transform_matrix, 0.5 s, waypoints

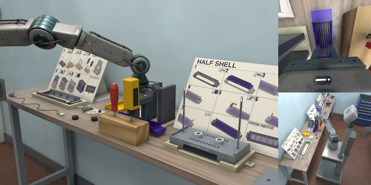R 507 -546 35, 1 0 -100, -100 -6 -1, 30. Base. Camera -267 -1297 442, 69 67 -26, 70 -72 -1
matrix: 0.061 -0.998 0.008 0.507 -0.998 -0.061 -0.004 -0.546 0.004 -0.008 -1.000 0.035; gripper: 0.030
base: 0.000 0.000 0.000

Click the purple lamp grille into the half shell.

matrix: 0.062 -0.998 0.008 0.505 -0.998 -0.062 -0.004 -0.498 0.004 -0.008 -1.000 0.099; gripper: 0.034
